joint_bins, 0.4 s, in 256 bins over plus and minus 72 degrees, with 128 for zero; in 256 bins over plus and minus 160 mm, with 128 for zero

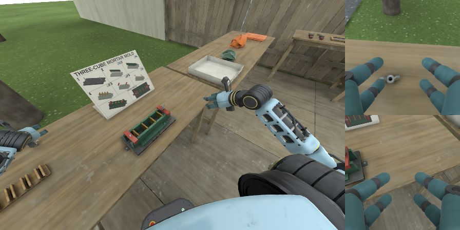R joints -25 53 33 133 57 -65 102, 471 -370 177, 76 11 -64, 14 -99 0, 34, tips 19 -25 131, 19 25 131, -19 25 131, -19 -25 131. L joints 39 53 -39 76 19 -54 148, 652 510 75, 66 43 -61, 55 -84 0, 54, tips 19 35 131, 19 -35 131, -19 -34 131, -19 35 131. Torso joints 703. Base. Camera 125 -28 562, 62 -24 -75, -36 -93 0

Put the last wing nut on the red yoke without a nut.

128 128 128 128 128 128 128 76 128 128 128 128 128 128 128 128 128 128 128 128 130 126 128 121 128 130 127 123 128 128 128 128 128 128 128 128 128 128 128 128 128 128 128 128
